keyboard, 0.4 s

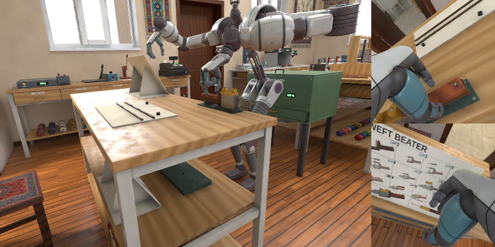R -209 -60 1672, 31 95 -4, -87 27 -41, 50, tips 21 23 153, 30 93 155, 6 93 155. L 117 137 988, 2 100 -3, 84 0 55, 23, tips 21 -28 153, 22 -89 155, 9 -54 92. Camera 1034, -1 29 96, 100 4 0

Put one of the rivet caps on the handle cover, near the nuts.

L> a1 r53 x1
